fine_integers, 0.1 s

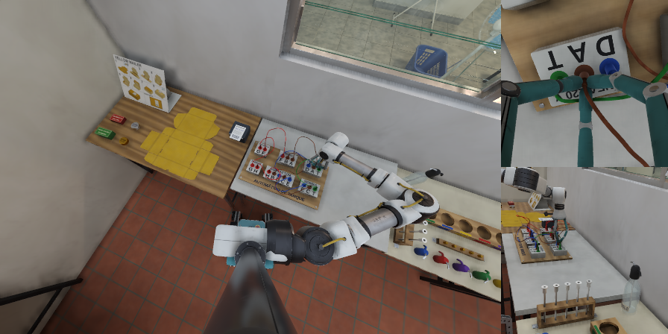R 478 -382 93, 1 -1 -100, 89 46 0, 4, tips 0 -9 200, 8 5 200, -6 5 200. Base. Camera 41 -6 1109, 36 3 -93, 8 -100 -1
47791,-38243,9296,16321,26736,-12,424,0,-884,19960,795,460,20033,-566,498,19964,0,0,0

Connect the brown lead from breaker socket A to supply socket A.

47782,-38241,9170,16324,26736,-4,0,0,-279,19756,406,-222,19857,-545,431,19952,0,5,0
